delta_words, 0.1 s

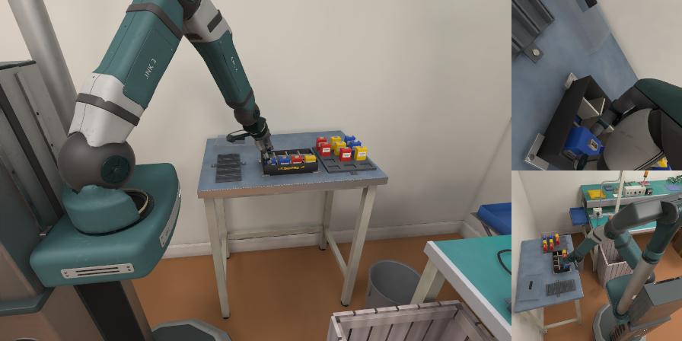R 38 439 859, 33 94 -8, 16 3 99, 15, tips 16 26 124, 15 69 125, 6 44 65. Base. Camera 497, -2 49 87, 100 3 0

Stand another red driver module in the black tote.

R left 1 up 2 near 1 open 1t500499500i500499500m500500506 B500500500
